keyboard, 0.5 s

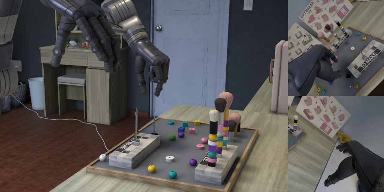R -102 100 704, 0 100 0, 92 0 -38, 96, tips 15 -12 123, 21 106 124, 4 106 125, -13 107 122, -28 104 102. L 19 231 1097, 1 100 0, -77 0 64, 15, tips 15 -26 125, 15 -69 126, 7 -43 74, -10 -40 66, -22 -39 59. Base. Camera 1198, 0 22 98, 100 -1 0

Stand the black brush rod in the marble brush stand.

L> d12 f34 w27 e7
